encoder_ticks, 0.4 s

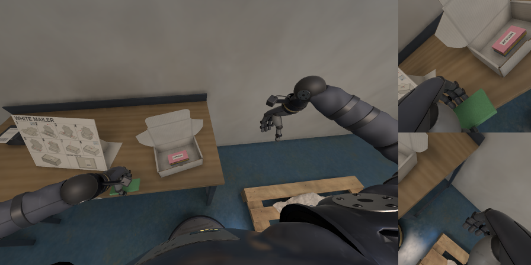R joints 25 77 -22 118 75 -89 32, 402 -380 1075, -42 0 -91, 91 0 -42, 72, tips 15 3 125, 21 90 125, 4 90 125, -13 91 122, -28 93 108. L joints 48 74 -84 138 30 -66 73, 352 248 949, -17 1 -99, -98 6 17, 48, tips 15 -14 125, 21 -78 125, 4 -77 125, -12 -77 121, -28 -75 109. Torso joints 815. Base. Head -12 52. Camera 123 -15 1520, 61 -12 -78, -20 -98 0
2337,2922,1800,3391,2902,1033,2415,72,15,3,125,21,90,125,4,90,125,-13,91,122,-28,93,108,2594,2890,1095,3617,2384,1298,2875,48,15,-14,125,21,-78,125,4,-77,125,-12,-77,121,-28,-75,109,815,0,0,2048,1916,2636

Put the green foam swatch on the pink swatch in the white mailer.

2337,2922,1801,3391,2903,1034,2415,73,15,3,125,21,90,125,4,90,125,-13,91,122,-27,93,108,2610,2629,1126,3521,2324,1119,2964,46,15,-16,124,21,-77,125,4,-77,125,-12,-76,121,-28,-74,109,815,0,0,2048,1916,2636
